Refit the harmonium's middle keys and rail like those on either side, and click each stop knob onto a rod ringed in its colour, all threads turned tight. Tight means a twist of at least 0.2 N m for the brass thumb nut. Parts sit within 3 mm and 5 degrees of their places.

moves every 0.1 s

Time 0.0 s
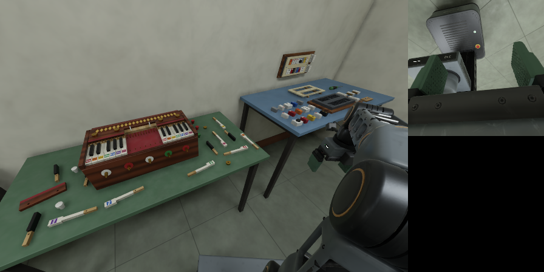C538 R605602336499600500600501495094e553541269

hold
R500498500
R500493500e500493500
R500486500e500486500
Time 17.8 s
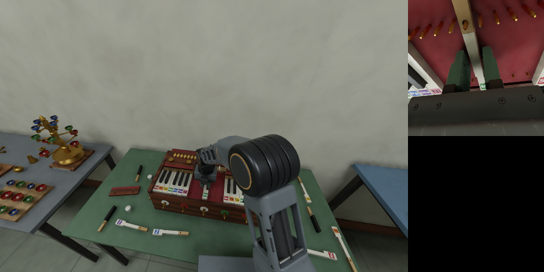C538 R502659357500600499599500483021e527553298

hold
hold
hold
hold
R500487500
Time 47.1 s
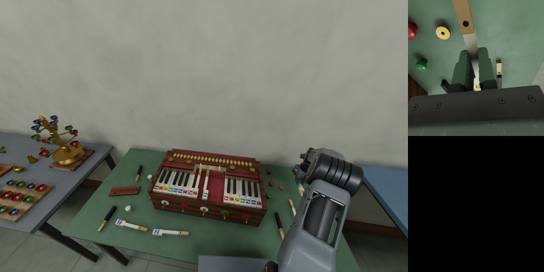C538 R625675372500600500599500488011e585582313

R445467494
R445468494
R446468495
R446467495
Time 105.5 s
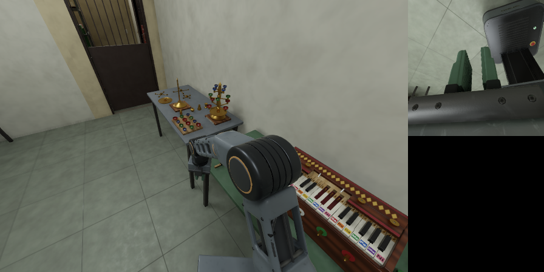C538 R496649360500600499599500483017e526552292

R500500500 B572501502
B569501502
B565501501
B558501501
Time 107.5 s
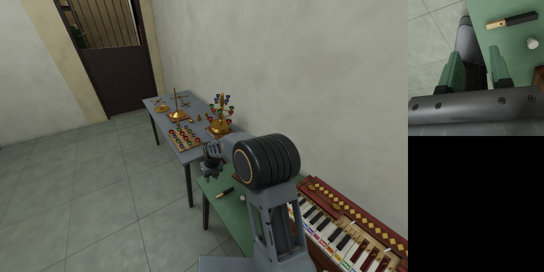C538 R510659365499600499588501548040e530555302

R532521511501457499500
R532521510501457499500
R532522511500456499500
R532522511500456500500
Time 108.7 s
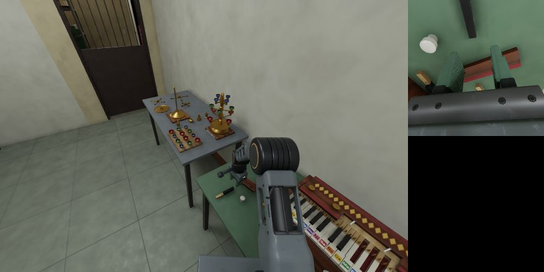C538 R544682377500600500451500587040e544570319

hold
hold
R492507495500501500486
R483515489
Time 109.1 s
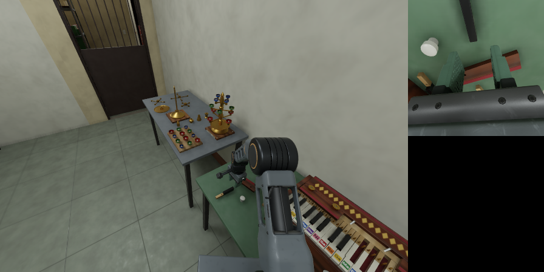C538 R542684375500600500452500588040e544570319

R477520486
R477521486500501501500
R484519490
R492515495
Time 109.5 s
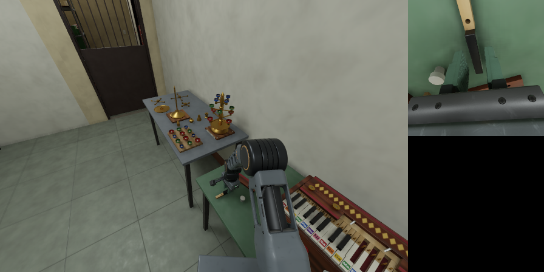C538 R535692371500600500453500588026e539572321

R497510498
R499506499
hold
hold
R500500500500500500474
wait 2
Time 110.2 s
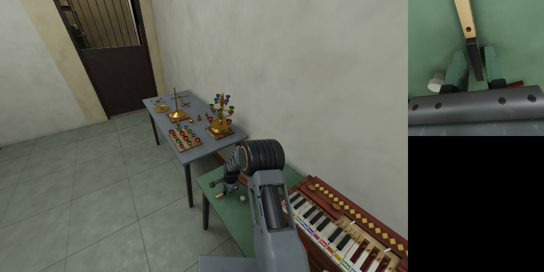C538 R534694370500600500453500588026e539574322

hold
hold
hold
hold
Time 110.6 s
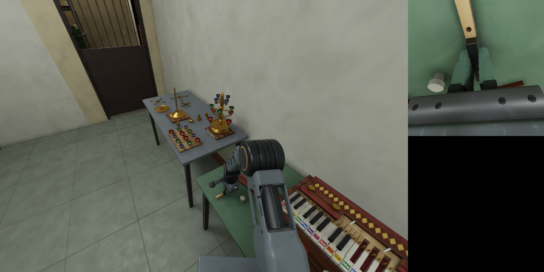C538 R534694370500600500453500588012e539574322

hold
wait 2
R500487500
R502472499500502500500
R510460492501509500500
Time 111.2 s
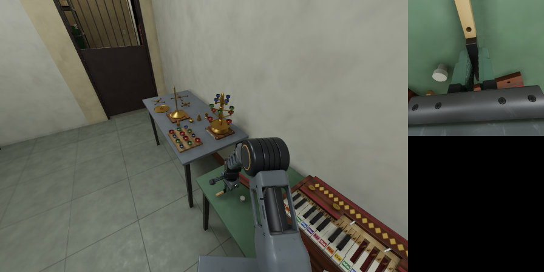C538 R535687370500600500455500589011e539570320

R520456483500518500500
R529453475500526500500
R534454471499531500500
R536456469499533500500
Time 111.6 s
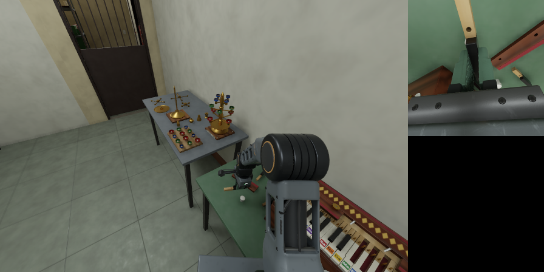C538 R547668359500600501492499600011e545556305

R535457469499533500500
R535457469499533500500
R537457468499534500500
R540468465499537500500
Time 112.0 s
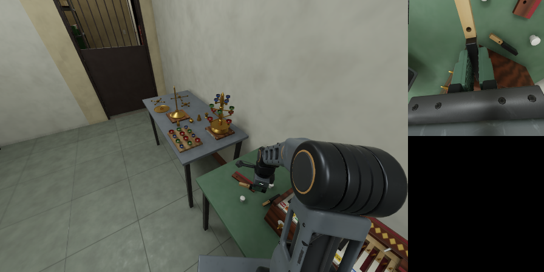C538 R562650347499600501540500592011e549545285

R543481463500540499500
R545491462500542499500
R546495461499542500500
R545498462499542500500
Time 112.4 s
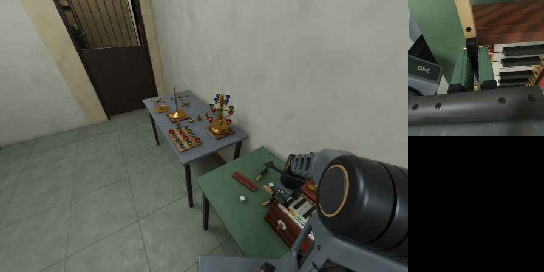C538 R580646331499600500585500553011e551542273

R545498462499542500500
R546498460500543499500
R547497460500543499500
R547497460499543500500
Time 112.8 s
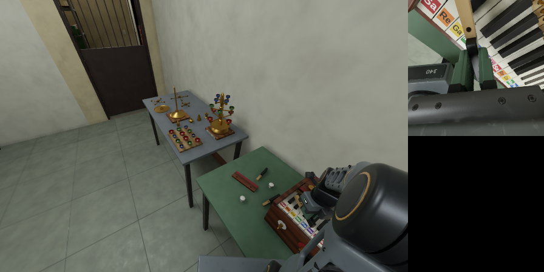C538 R600645315500600501600500494011e553541267

R546498461499543500500
R546498461499543500500
R546498461500543499500
R546500461500542499500
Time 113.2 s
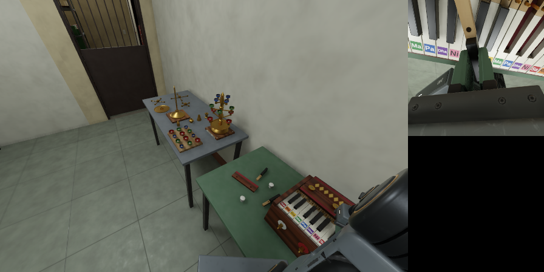C538 R619644298500600501578501437011e558542266

R543502463499539499500
R531511473499529500500
R518519485500517500500
R508515495
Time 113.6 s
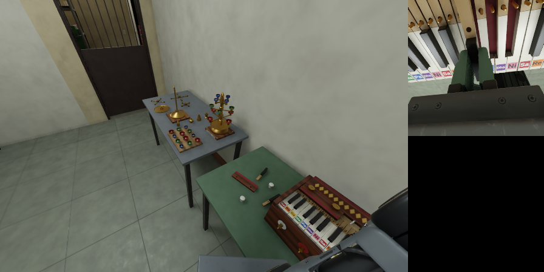C538 R630649289500600500551500414011e567544266

hold
hold
R500500500
hold
R501502501
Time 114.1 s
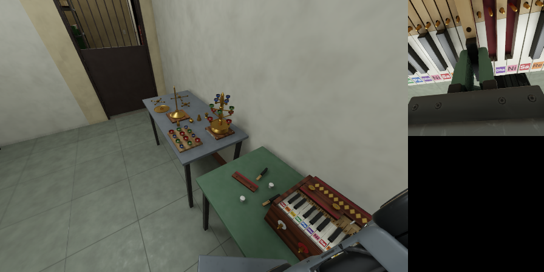C538 R630649289500600500551500414011e569544267

R502504502500501501500
R502505501
R501506500
R500505500
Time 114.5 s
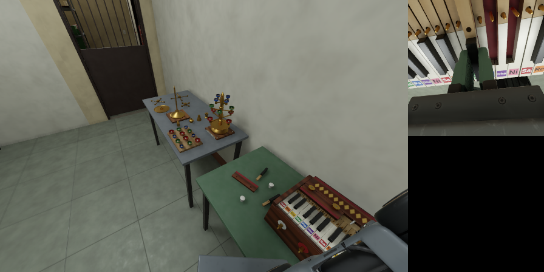C538 R631652289499600500550501414011e571545267

R500505500
R500506500
R500506500
R500506500
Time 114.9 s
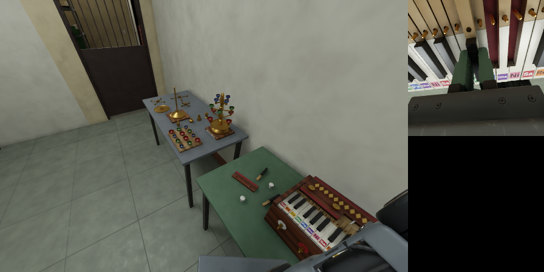C538 R631653289499600500550501414011e572546268

R500506500
R500500500
hold
hold
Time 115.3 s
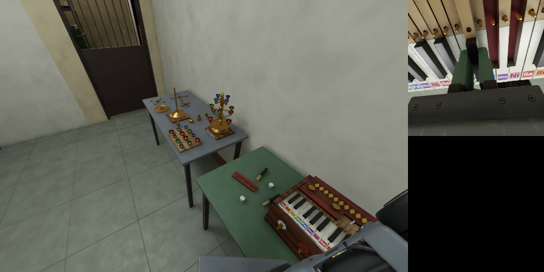C538 R631653289499600500550501414011e572546268

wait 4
R500501501
hold
R500502500
R501502499500499500500
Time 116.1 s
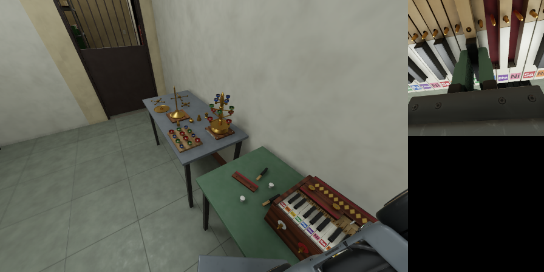C538 R630654289499600500551501414011e572546268

R500501499
R500501500
R500502501500501500500
R500504501
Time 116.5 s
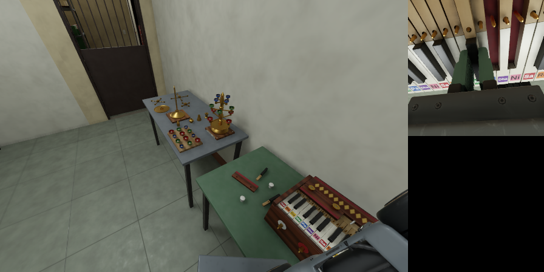C538 R631655289499600500551501414011e573546268

R500505500
R500505500
R500505500
R500505500
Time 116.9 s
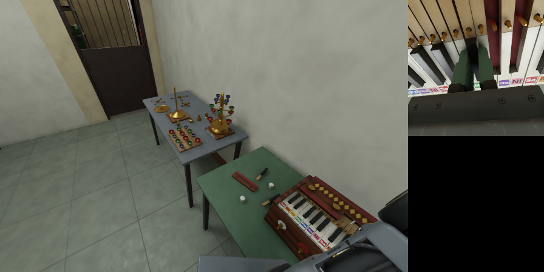C538 R631657290499600500550501414011e574547269

hold
hold
R500501500500500500510
R501500500500500500506
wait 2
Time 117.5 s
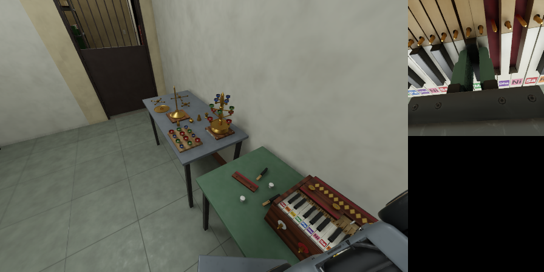C538 R631657290499600500550501414013e574547269

hold
hold
hold
hold
R499487501
